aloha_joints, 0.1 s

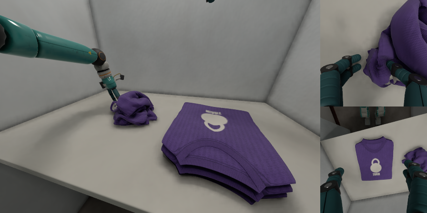R joints 108 34 -54 82 100 -113 -15, 440 -12 370, 1 0 -100, 0 100 0, 126, tips 0 -75 146, 12 74 147, -12 74 147. L joints 65 61 -58 45 -86 67 -124, 597 481 40, 22 -13 -97, -47 -89 1, 54, tips 0 36 145, 12 -35 147, -12 -35 147. Torso joints 481. Base. Head 25 25. Camera 192 39 269, 82 38 -42, 42 -91 0
[1.135, 1.060, -1.009, 0.783, -1.501, 1.174, -2.167, 0.43, 0.000, 0.036, 0.145, 0.012, -0.035, 0.147, -0.012, -0.035, 0.147, 1.884, 0.593, -0.944, 1.426, 1.753, -1.967, -0.257, 1.00, 0.000, -0.075, 0.146, 0.012, 0.074, 0.147, -0.012, 0.074, 0.147, 0.481, 0.000, 0.000, 0.000, 0.435, 0.436]

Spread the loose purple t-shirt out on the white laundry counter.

[1.132, 1.051, -1.011, 0.775, -1.503, 1.166, -2.169, 0.43, 0.000, 0.037, 0.146, 0.012, -0.035, 0.147, -0.012, -0.035, 0.147, 1.885, 0.592, -0.944, 1.426, 1.753, -1.967, -0.257, 1.00, 0.000, -0.075, 0.146, 0.012, 0.074, 0.147, -0.012, 0.074, 0.147, 0.481, 0.000, 0.000, 0.000, 0.435, 0.435]
